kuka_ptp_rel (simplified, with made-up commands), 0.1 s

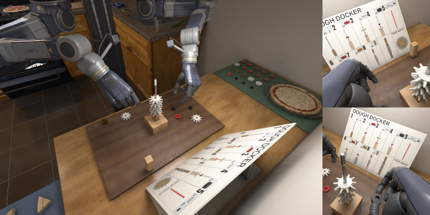R joints 53 85 -86 107 71 -54 59, 509 -96 219, -5 40 -92, 99 13 0, 8, tips 17 29 106, 18 62 108, 7 44 67, -10 41 60, -21 41 54. L joints 47 89 -97 98 72 -43 60, 544 91 179, -6 -38 -92, -99 13 1, 31, tips 15 -15 125, 15 -78 125, 6 -44 74, -10 -41 66, -22 -39 60. Torso joints 585. Base. Camera 878 -225 584, -57 39 -72, 55 84 2

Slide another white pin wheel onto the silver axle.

R: PTP_REL {A1 -1.49, A2 1.56, A3 1.76, A4 -0.87, A5 1.50, A6 -1.45, A7 0.49}
R: GRIP(6.1)
L: PTP_REL {A1 1.26, A2 -2.41, A3 -0.52, A4 -3.72, A5 5.60, A6 1.56, A7 -10.67}
L: GRIP(30.8)
